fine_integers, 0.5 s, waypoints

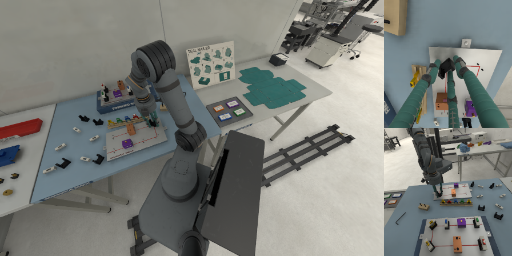R 375 -260 32, 0 0 -100, -100 -1 0, 41. Base. Camera -32 101 663, 22 -54 -81, -92 -38 0
37478,-26005,3173,-22323,22098,21,4091,0,0,0

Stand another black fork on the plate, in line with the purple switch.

37418,-26004,9773,-22328,22105,25,4091,-3,-2,-1
